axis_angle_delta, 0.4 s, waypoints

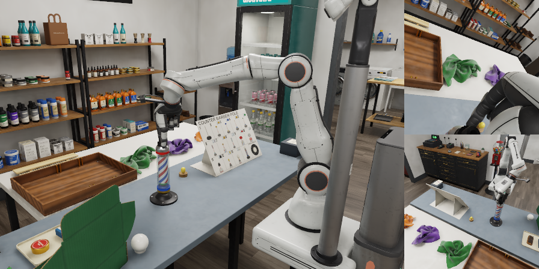R 648 167 270, 0 3 -100, 84 -53 -1, 18, tips 23 39 176, 23 94 178, 9 64 89, -15 61 79, -31 60 72. Base. Camera -293 992 714, 63 -71 -32, -75 -66 1

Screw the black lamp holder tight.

position: 0.0 -0.1 -0.1; rotation: -0.02 0.02 -1.00 41.1; gripper: 0.3; thumb: 0.0 1.4 -0.4; index: 0.1 -1.4 -0.4; middle: 0.0 0.0 0.0; ring: 0.0 0.0 0.0; little: 0.1 0.0 0.0
base: 0.0 0.0 0.0
